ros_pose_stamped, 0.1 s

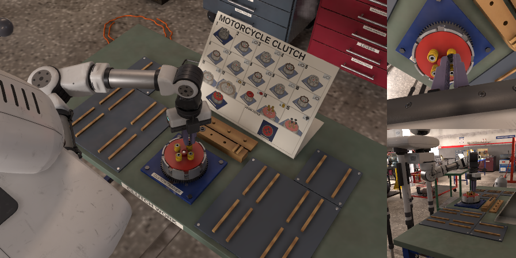R 622 0 103, 0 0 -100, 83 -56 0, 8. Base. Camera 33 -474 1026, 51 40 -76, 62 -79 0
pose: {position: {x: 0.6222, y: -0.0005, z: 0.1029}, orientation: {x: 0.882, y: 0.471, z: 0.001, w: 0.001}}
gripper: {position: 0.0082}
base: {forward: 0.0000, left: 0.0000, turn_left: 0.000}

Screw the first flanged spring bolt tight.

pose: {position: {x: 0.6217, y: -0.0006, z: 0.1029}, orientation: {x: 0.971, y: 0.239, z: 0.002, w: 0.000}}
gripper: {position: 0.0000}
base: {forward: -0.0001, left: -0.0001, turn_left: 0.000}
